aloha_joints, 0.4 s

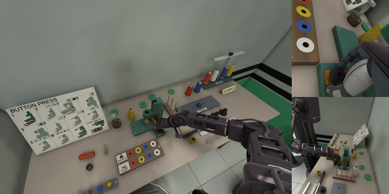R joints 45 52 -82 94 80 -31 -31, 427 -141 41, -1 0 -100, 43 90 0, 23, tips 13 15 104, 12 64 105, 6 37 62, -9 34 54, -18 33 48. Torso joints 780. Base. Camera 129 -14 700, 66 -9 -75, -14 -99 0
[0.789, 0.899, -1.437, 1.639, 1.391, -0.550, -0.548, 0.28, 0.013, 0.015, 0.104, 0.012, 0.064, 0.105, 0.006, 0.037, 0.062, -0.009, 0.034, 0.054, -0.018, 0.033, 0.048, 0.780, 0.000, 0.000, 0.000]

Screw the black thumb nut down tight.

[0.866, 0.743, -1.393, 1.337, 1.849, -1.010, -1.517, 0.28, 0.012, 0.014, 0.105, 0.012, 0.064, 0.105, 0.006, 0.037, 0.062, -0.009, 0.034, 0.055, -0.017, 0.033, 0.049, 0.780, 0.000, 0.000, 0.000]
